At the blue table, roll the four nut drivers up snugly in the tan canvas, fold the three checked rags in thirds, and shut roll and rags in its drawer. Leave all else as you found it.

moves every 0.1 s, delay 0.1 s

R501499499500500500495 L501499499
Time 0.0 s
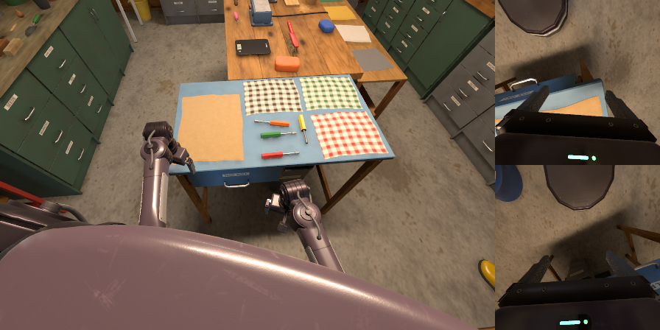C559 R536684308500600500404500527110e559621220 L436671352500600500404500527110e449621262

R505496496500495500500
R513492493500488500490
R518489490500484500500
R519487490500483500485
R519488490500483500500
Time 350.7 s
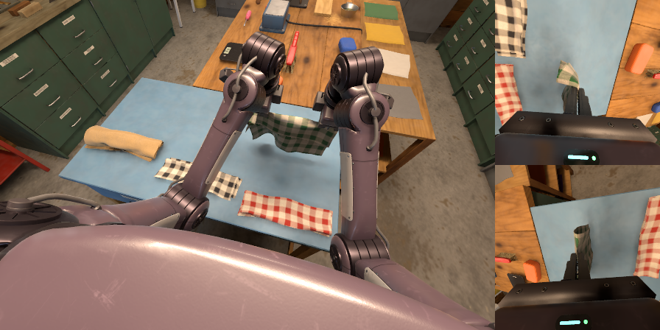C559 R556605350508595530474531408002e559609263 L515605361508595530525469592002e466610290

B487545500
B485549500
B484553501
B483557501
B482560500
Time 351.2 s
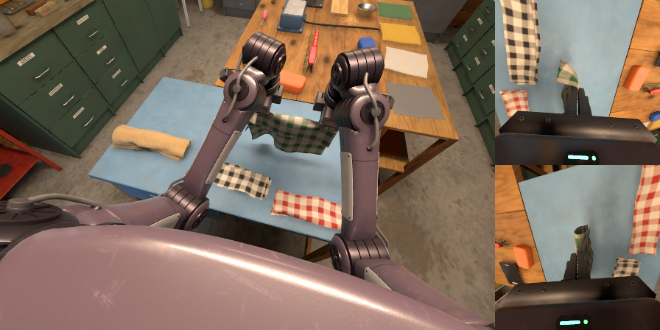C559 R556605350508595530474531408002e559609263 L516605361508595530525469592002e466610290

B481562500
B481564501
B481565501
B481565501
B481565500
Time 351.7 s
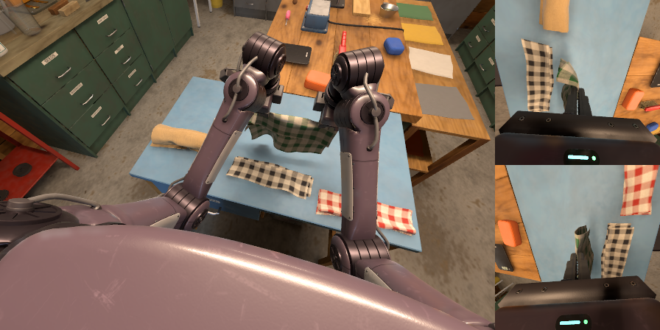C559 R557605350508595530474531408002e559610263 L516605361508595530525469592002e466610290

B480565500
B481563500
B482561501
B482558501
B483556501
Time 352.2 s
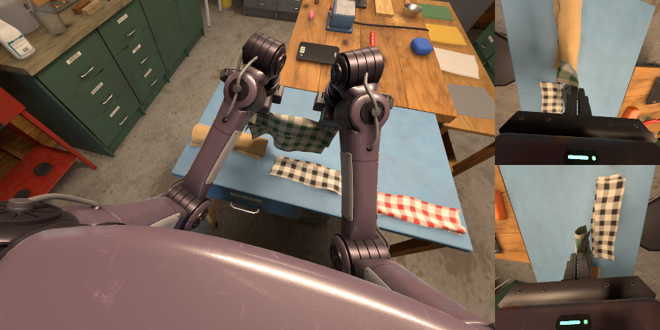C559 R557605350509595530475531408002e560609264 L516605361508595530525469592002e467610290

B485552500
B486548500
B487543500
B488538501
B490533501
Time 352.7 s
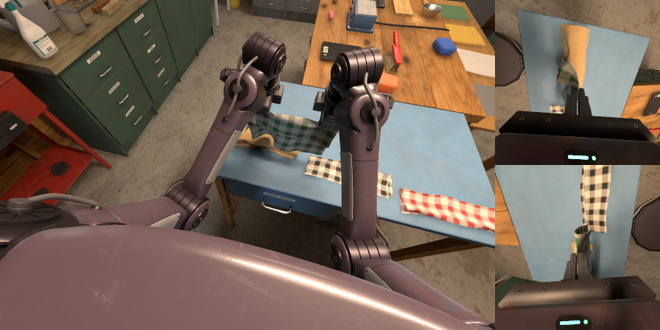C559 R557605350509595529475531408002e560609263 L516605361508595530525469592002e467610290

B492527500
B494522500
B495516500
B497509500
hold
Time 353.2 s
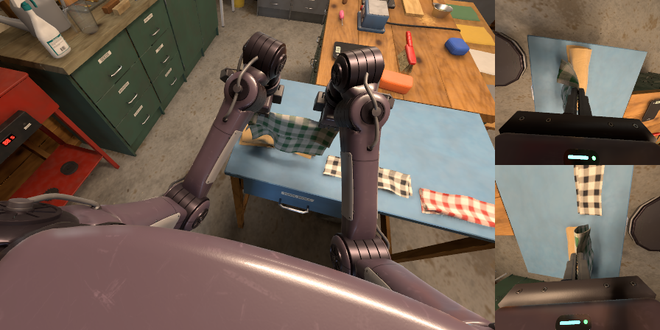C559 R557605350509595529475531408002e560609263 L516605361508595530525469592002e467610290

hold
hold
hold
hold
hold
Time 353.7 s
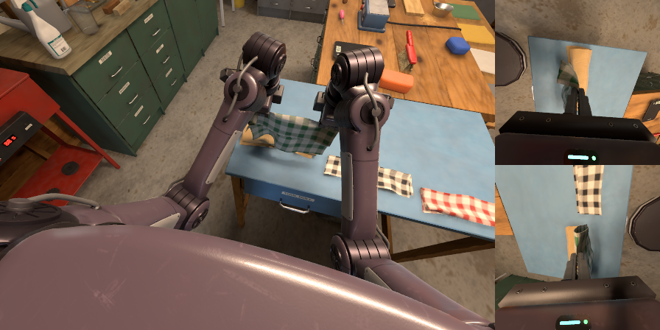C559 R557605350508595530474531408002e559609263 L516605361508595530526469592002e466610290

hold
hold
hold
hold
hold
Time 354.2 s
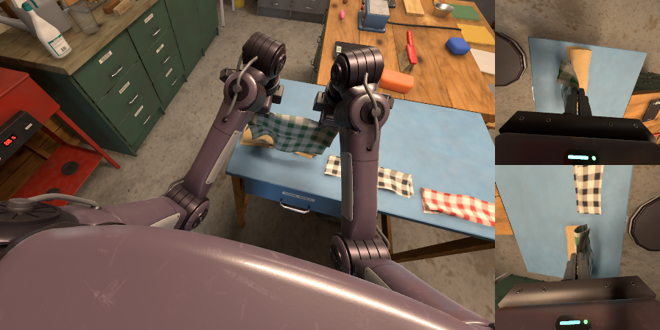C559 R557605350509595530474531408002e559609263 L516605361508595530525469592002e467610290

hold
hold
hold
hold
hold
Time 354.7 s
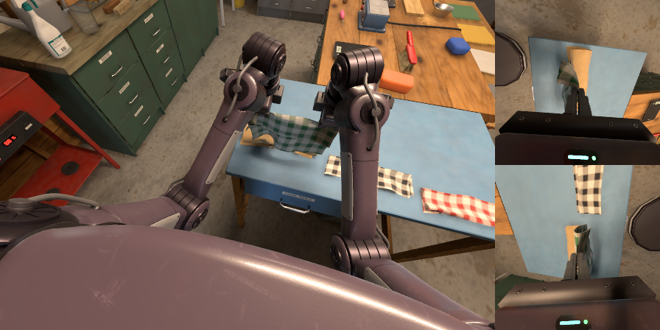C559 R557605350509595530474531408002e559609263 L516605361508595530525469592002e467610290

hold
hold
hold
hold
R497508495 L497508495
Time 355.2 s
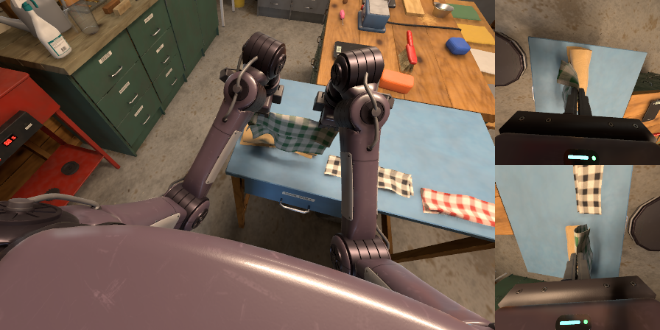C559 R557605350509595530474531408002e559609263 L516605361508595530525469592002e467610290

R494516491499500500500 L493516492499500500500
R492519489498501501500 L491519491
R492518490 L491519491499501501500
R493519490499500500500 L492519490498501501500
R494518489498500500500 L494518490498500500500
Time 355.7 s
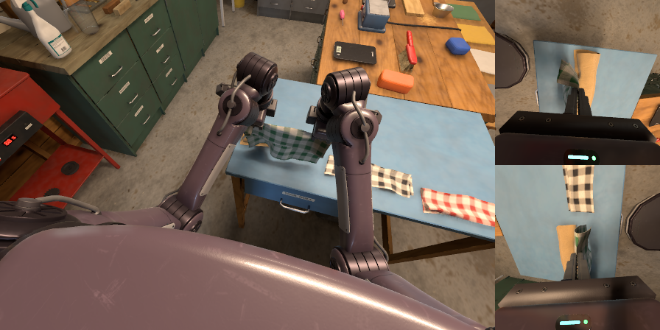C559 R553614346508596527473529408002e559613258 L512615358508596528527471592002e463614284

R495517489498500501500 L495516490498500500500
R496515490498500501500 L496515490498500501500
R497514489498500501500 L497514490498500501500
R497514489498500501500 L497514489498500501500
R497514489498500500500 L497514489498500500500
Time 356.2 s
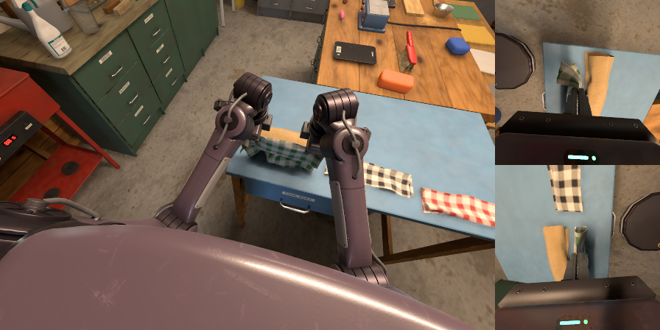C559 R551624340506597523473524407002e559616251 L510624353507597524527475593002e460617278

R497514489498500500500 L497514489498500500500
R497514489497500501500 L497514489497500501500
R497514489 L497514489
R497514489498500501500 L497515488498500501500
R497513488497500501500 L497513487497500501500
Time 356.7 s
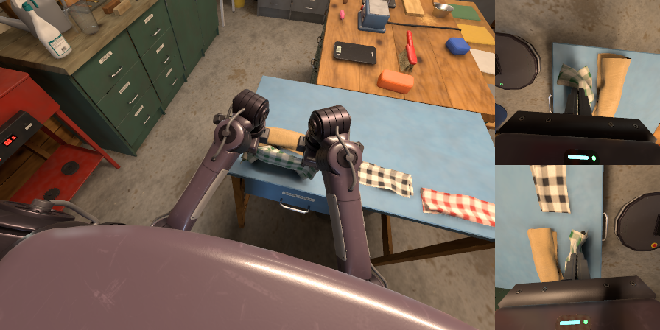C559 R549632335505598519473520406002e559618245 L508632347506598519527480594002e457619272

R497513487 L496512487
R497513486498500500500 L496512487498500500500
R496511486497500500500 L496512486497500501500
R496510486497500501500 L496511486497500501500
R496511486497500501500 L496511486497500501500
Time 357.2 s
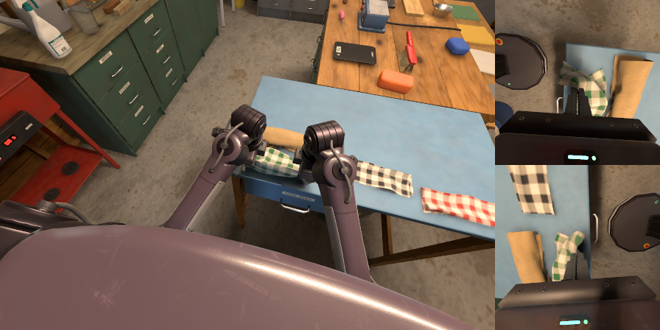C559 R547639328504599514473515405002e558620239 L506639340504599514527485595002e454620266

R496511485497500501500 L496511485497500501500
R496510484497500501500 L496510485497500501500
R496510484497500501500 L496509485497500501500
R496510485497500501500 L496510484497500501500
R496509486 L496510486497500500500
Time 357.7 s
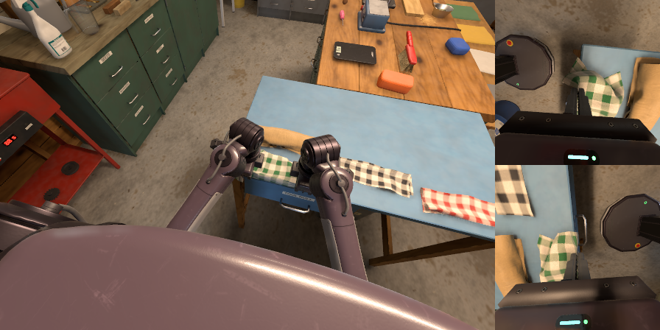C559 R545646320502600508472509404002e557621232 L504646332502600509528491596002e451621260

R497505491498500500500 L498505491
R499501497
L500500499
hold
hold
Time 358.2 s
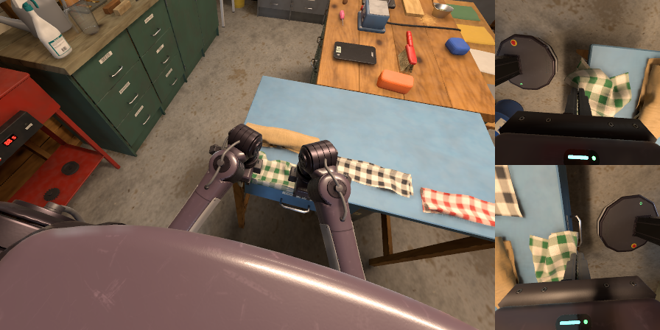C559 R544648318502600506472506404002e557621229 L503648329503600507527493596002e450621257

hold
R501500498 L500499499
L501499500
hold
hold
